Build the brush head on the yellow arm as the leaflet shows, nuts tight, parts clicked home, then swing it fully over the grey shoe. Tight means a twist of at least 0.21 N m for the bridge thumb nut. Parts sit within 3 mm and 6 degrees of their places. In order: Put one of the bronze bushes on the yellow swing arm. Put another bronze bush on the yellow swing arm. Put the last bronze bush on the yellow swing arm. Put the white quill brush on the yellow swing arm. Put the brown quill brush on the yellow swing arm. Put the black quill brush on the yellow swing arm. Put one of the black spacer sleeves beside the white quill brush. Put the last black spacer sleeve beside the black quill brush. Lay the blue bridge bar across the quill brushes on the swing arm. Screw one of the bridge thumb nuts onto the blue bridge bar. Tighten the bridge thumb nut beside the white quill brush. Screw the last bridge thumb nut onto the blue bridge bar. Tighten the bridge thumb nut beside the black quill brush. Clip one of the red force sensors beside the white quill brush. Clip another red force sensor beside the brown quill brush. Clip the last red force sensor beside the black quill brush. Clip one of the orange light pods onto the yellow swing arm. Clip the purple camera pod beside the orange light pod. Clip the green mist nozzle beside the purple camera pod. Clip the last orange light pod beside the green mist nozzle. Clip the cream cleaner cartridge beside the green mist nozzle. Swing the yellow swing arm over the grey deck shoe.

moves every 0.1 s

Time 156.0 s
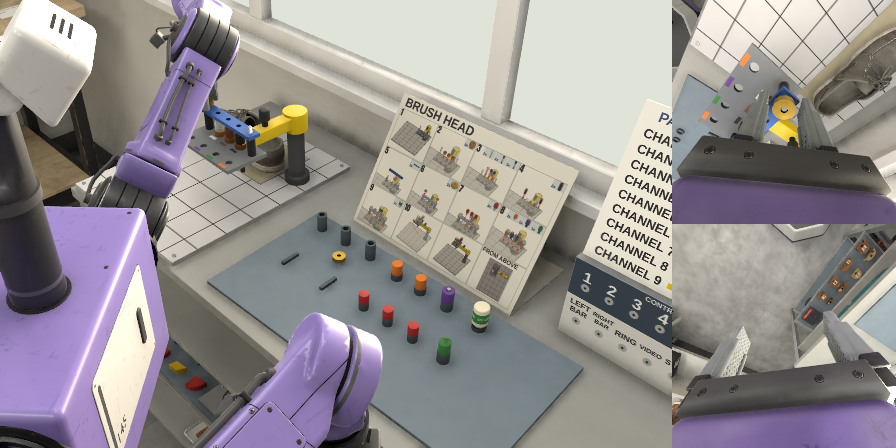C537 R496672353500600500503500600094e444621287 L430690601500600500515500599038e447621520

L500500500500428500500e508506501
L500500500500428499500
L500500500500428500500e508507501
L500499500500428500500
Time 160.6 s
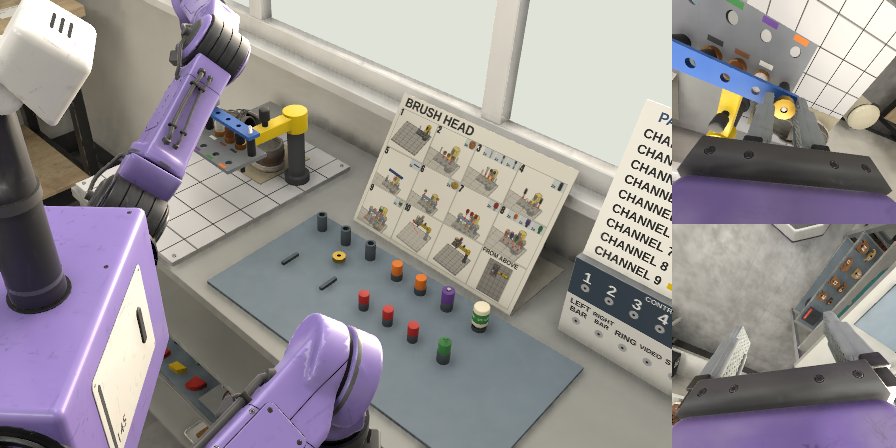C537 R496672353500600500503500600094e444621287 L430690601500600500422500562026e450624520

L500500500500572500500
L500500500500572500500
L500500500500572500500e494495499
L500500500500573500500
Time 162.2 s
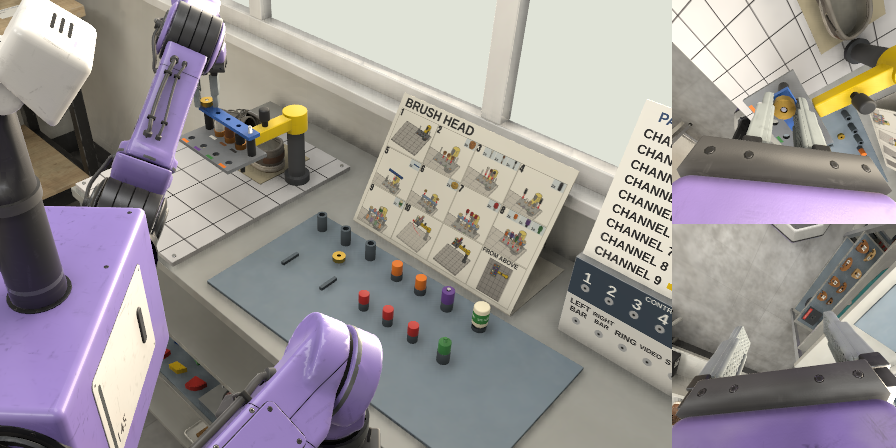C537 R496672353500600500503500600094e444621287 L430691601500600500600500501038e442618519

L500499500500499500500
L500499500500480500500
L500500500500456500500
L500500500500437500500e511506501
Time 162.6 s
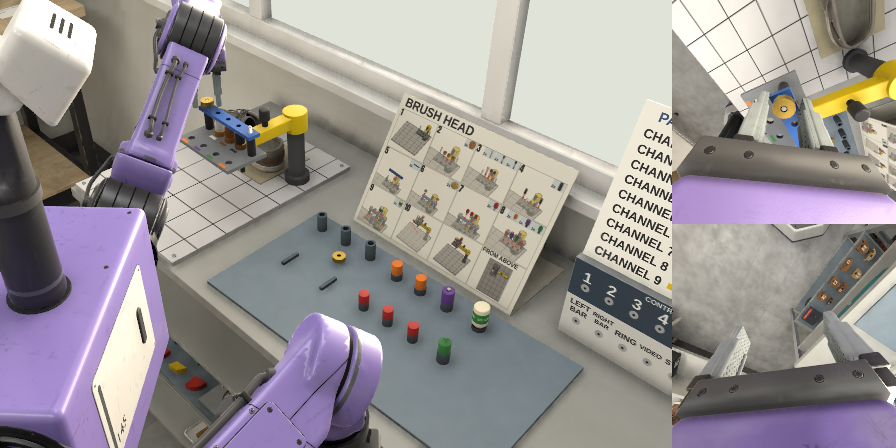C537 R496672353500600500503500600094e444621287 L430690601500600500597500522038e443618519

L500500500500430499500
L500500500500428500500
L500500500500428500500e510507501
L499500500500428500500
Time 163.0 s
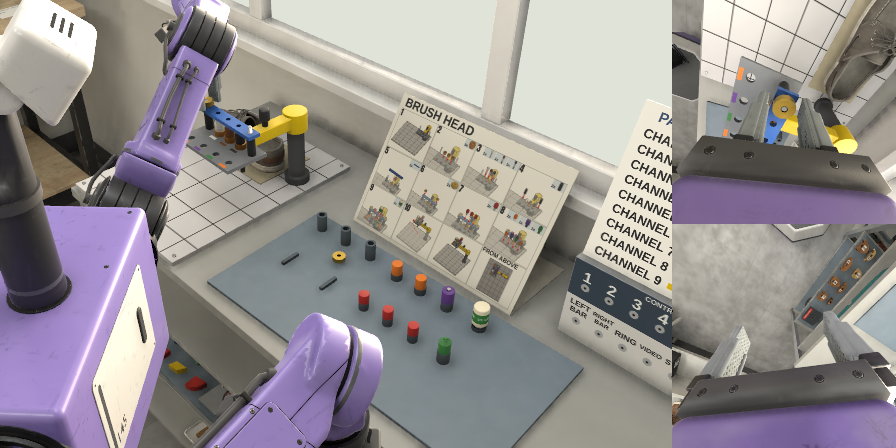C537 R496672353500600500503500600094e444620287 L430690600500600500546500589038e447621520

L500500500500428500500
L500500500500428499500e507506501
L500500500499428499500
L500500500500427500500
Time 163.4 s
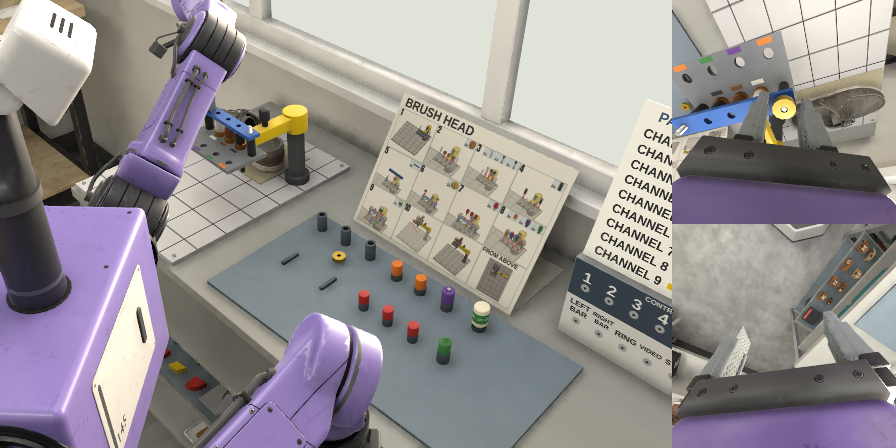C537 R496672353500600500503500600094e444621287 L430690601500600500471500596038e449623520

L500499500500427500500e507506501
L500499500500428500500
L500499500500428499500
L500500500500428499500e504505501
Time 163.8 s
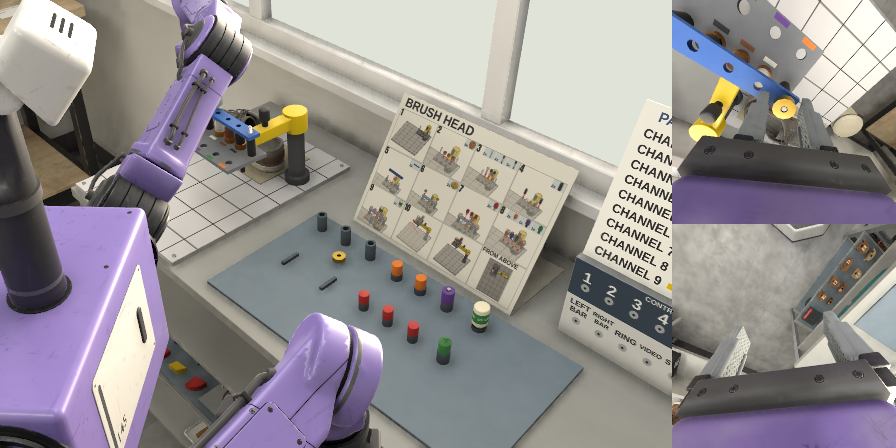C537 R496672353500600500503500600094e444621287 L430690601500600500404500528038e451624520

L500500500499428500500
L500500499499428500500
L500500500500427500500e504504501
L500500500500427500500
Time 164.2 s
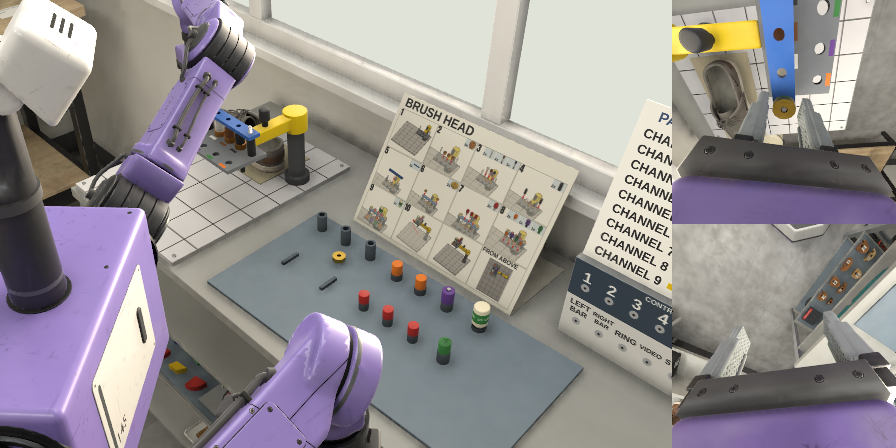C537 R496672353500600500503500600094e444621287 L430690601500600500418500443038e452626520

L500500500500427500500
L500500500500428499500e503504501
L499500500500428500500
L499500500500428500500
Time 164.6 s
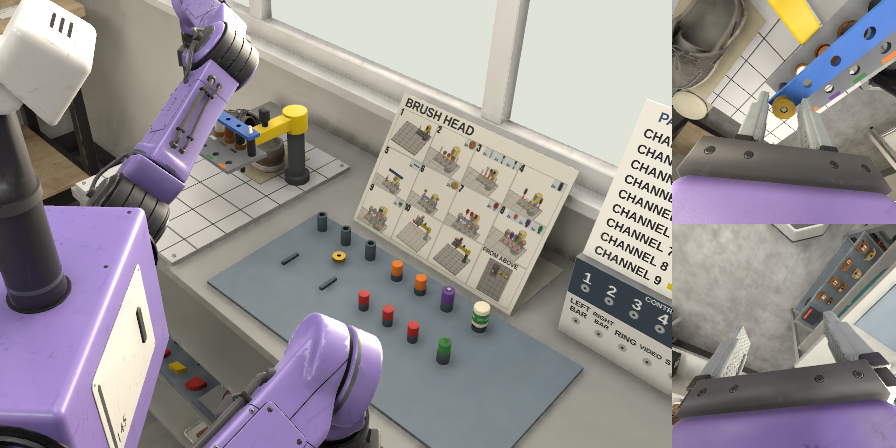C537 R496672353500600500503500600094e444620287 L430690601500600500481500402038e453627521

L500500500500428500500e503503500
L500500499500428500500
L500500499500429500500
L500500500500447500500
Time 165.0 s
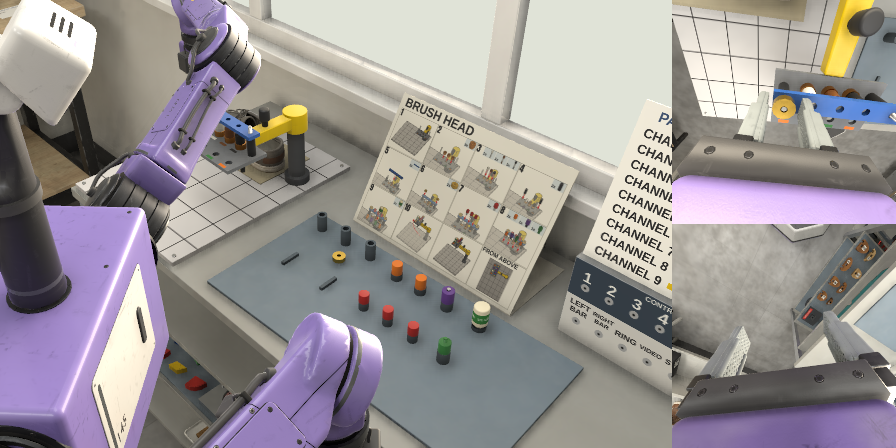C537 R496672353500600500503500600094e444620287 L430691600500600500572500430038e454628521

L500499500500471500500e502503500
hold
L500500500
hold
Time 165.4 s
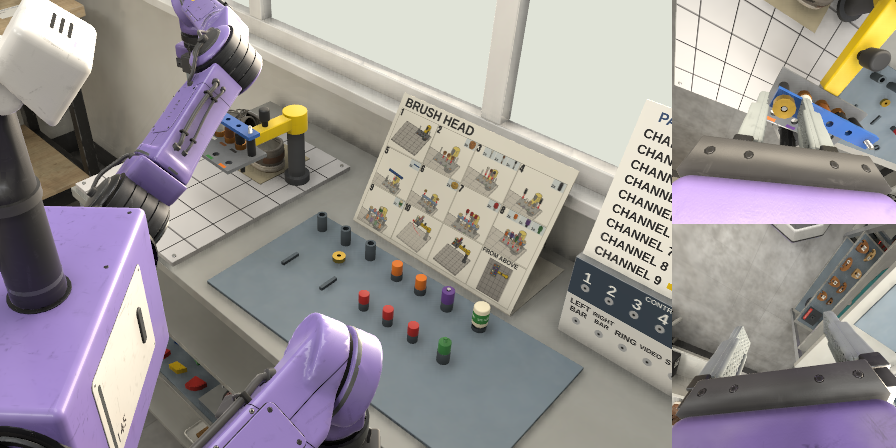C537 R496672353500600500503500600094e444621287 L430690601500600500587500451038e455629521

L500500500500500500462
hold
hold
hold
L500500500500502500500
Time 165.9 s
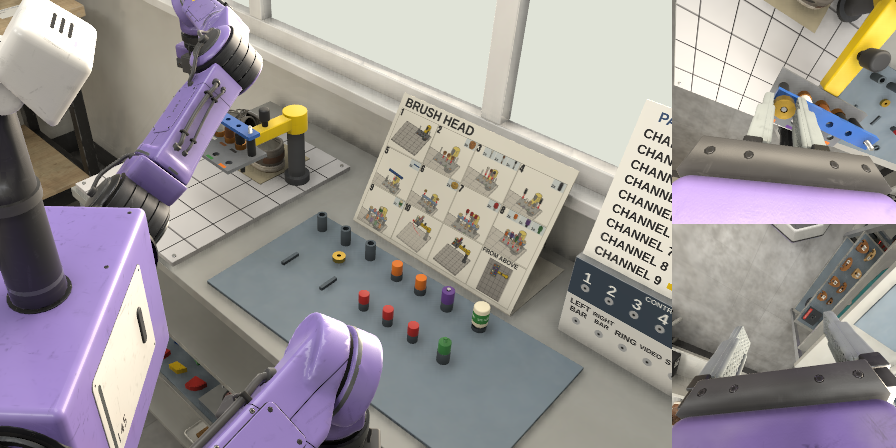C537 R496672353500600500503500600094e444621287 L430691601500600500587500451026e455629521

L500500500500520500500
L500500500500544500500
L500500500500563500500e499498499
L500500500500570500500
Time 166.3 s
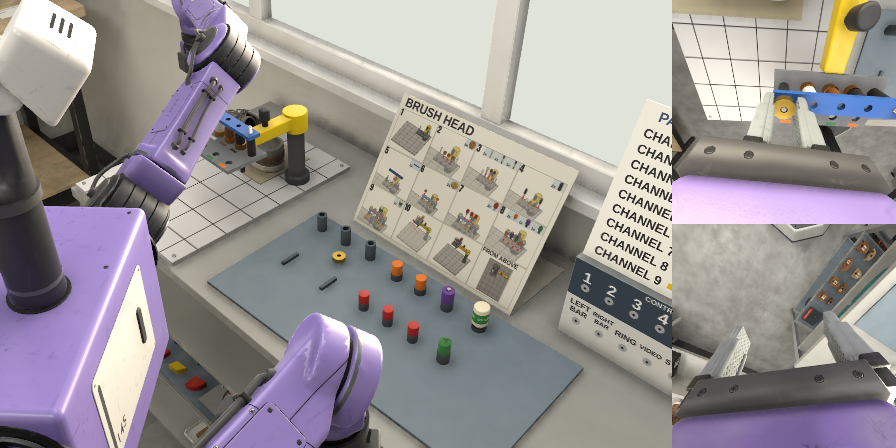C537 R496672353500600500503500600094e444621287 L430691601500600500559500419026e454628521

L500500500500572500500
L500500500500572500500e498497499
L500500500500573500500
L500500500500573500500e499498499
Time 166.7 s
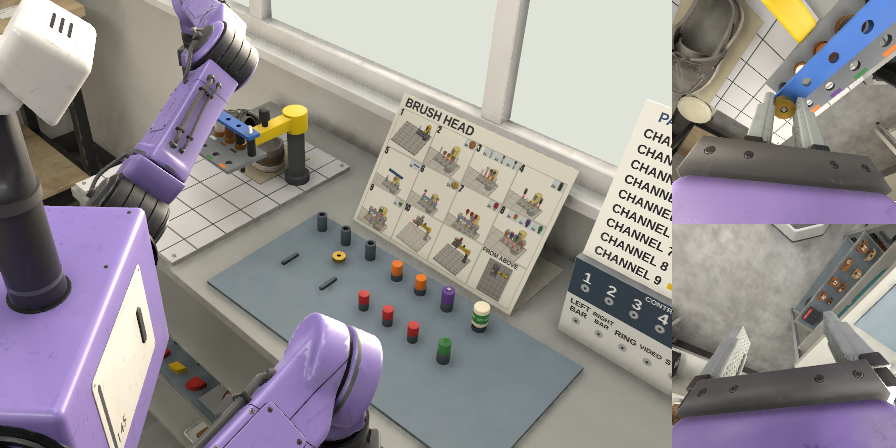C537 R496672353500600500503500600094e444620287 L430691601500600500465500406026e453627521

L500500500500573500500
L500500500500572500500e499498499
L500500500500572500500
L500500500500572500500
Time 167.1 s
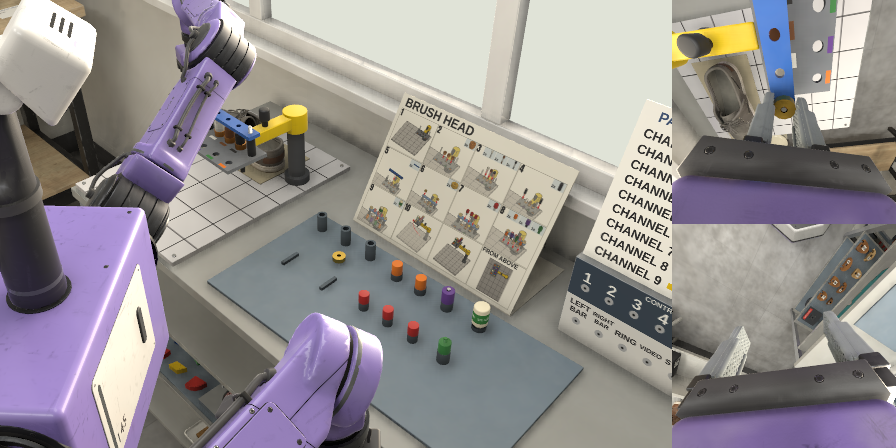C537 R496672353500600500503500600094e444620287 L430691601500600500409500458026e452626520

L500500500500573500500e497496499
L500500500500573500500
L500500500500572500500e497497499
L500500500500572500500
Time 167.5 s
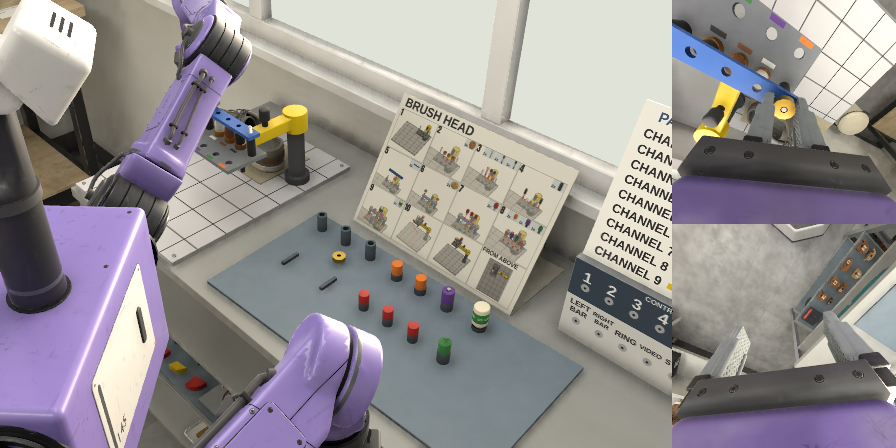C537 R496672353500600500503500600094e444620287 L430691601500600500410500544026e451624520

L500500500500572500500e496496499
L500500500500573500500
L500500500500573500500e495495499
L500500500500573500500
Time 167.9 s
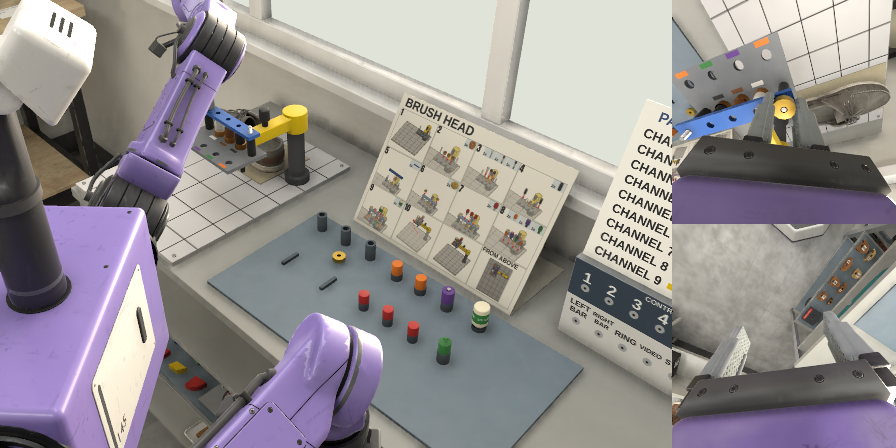C537 R496672353500600500503500600094e444620287 L430691601500600500488500599026e449623520

L500500500500572500500e494495499
L500500500500572500500
L500500500500572500500
L500500500500573500500e491494499
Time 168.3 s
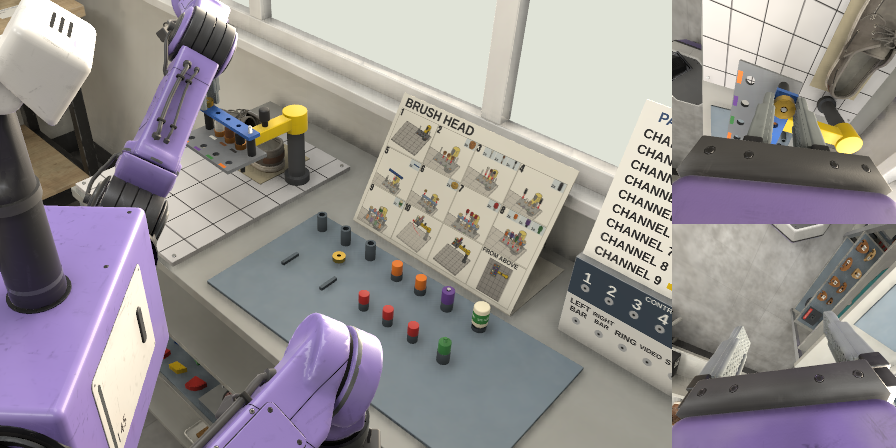C537 R496672353500600500503500600094e444620287 L430691601500600500569500572026e446620520

L500500500500573500500
L500500500500571500500
L500500500500552500500e493496499
L500500500500528500500
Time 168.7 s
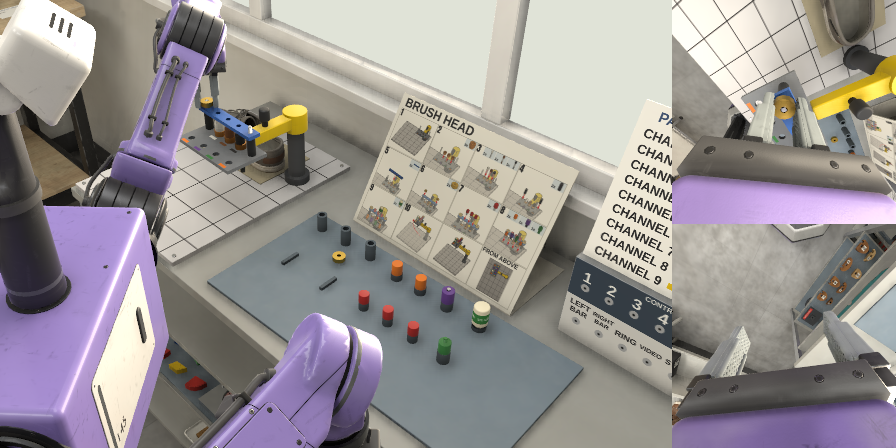C537 R496672353500600500503500600094e444621287 L430691601500600500600500509026e443618520

L500500500500510500500
hold
hold
L500500500500500500512
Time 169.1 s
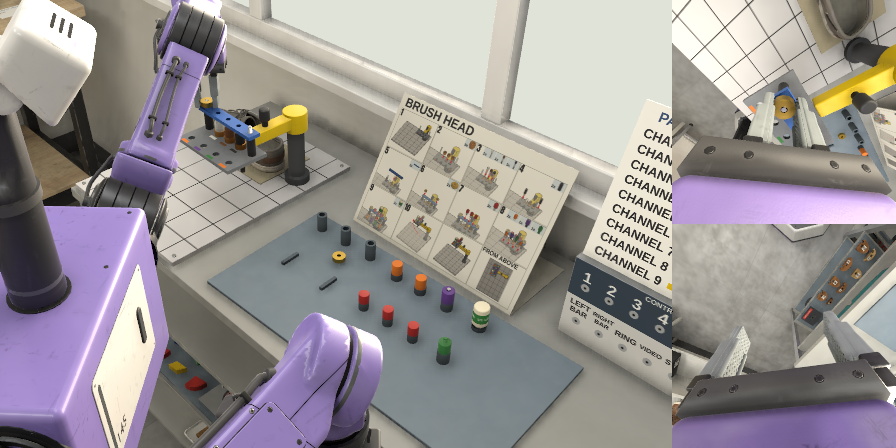C537 R496672353500600500503500600094e444621287 L430691601500600500600500500029e443618519

hold
L500500500500498500500
L500500500500481500500
L500500499500459500500
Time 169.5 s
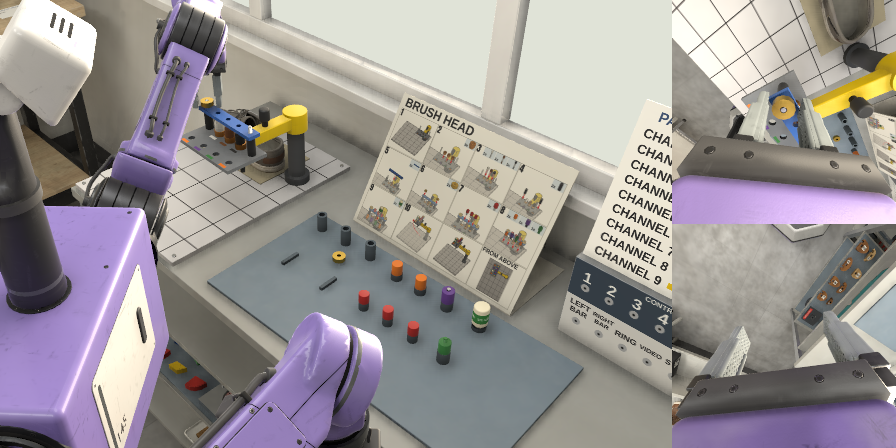C537 R496672353500600500503500600094e444621287 L430691601500600500599500513038e443619519

L500499499500441500500e510505500
L500499500500434500500
L500500500500432500500
L500500500500431500500e509507501
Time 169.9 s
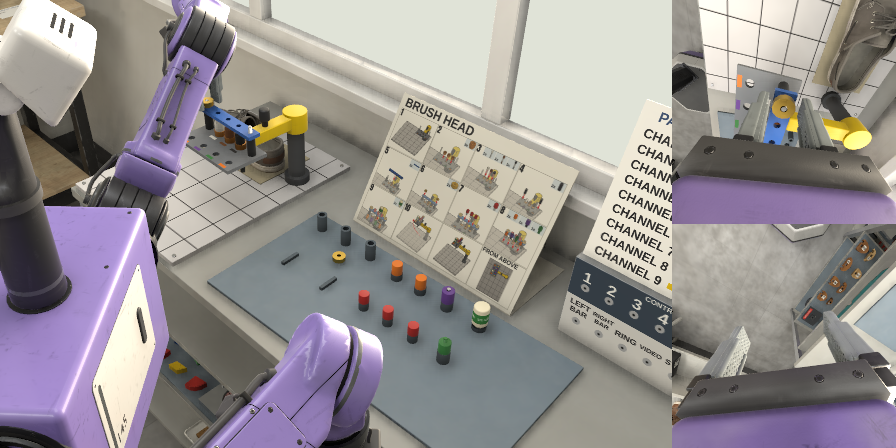C537 R496672353500600500503500600094e444621287 L430691601500600500560500580038e446620520

L499500500500431500500
L499500500500431500500
L500500500500432499500e507506501
L500500500500432499500
